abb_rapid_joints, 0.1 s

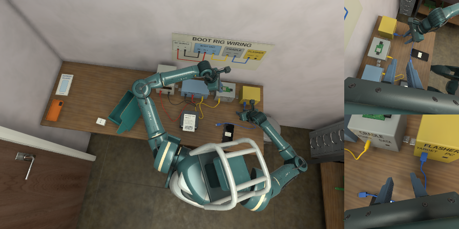R joints 58 43 -71 104 -123 63 18, 520 -117 84, 39 33 -86, 66 -75 1, 41. L joints 119 43 -102 99 -57 63 -21, 484 82 357, 16 -53 -83, -96 -29 -1, 24. Torso joints 457. Base. Camera -56 150 1322, 29 12 -95, 38 -93 0
T_ROB_R: MoveAbsJ [57.9,42.6,-70.5,103.7,-122.7,62.8,17.5], vmax, fine, tool0;
T_ROB_R: g_MoveTo 40.8;
T_ROB_L: MoveAbsJ [119.1,42.6,-101.7,98.7,-56.9,63.4,-20.5], vmax, fine, tool0;
T_ROB_L: g_MoveTo 23.8;
Set_torso [457.3];
Set_base [0.0,0.0,0.0];

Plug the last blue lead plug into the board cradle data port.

T_ROB_R: MoveAbsJ [58.1,43.2,-71.8,105.1,-115.8,61.3,4.4], vmax, fine, tool0;
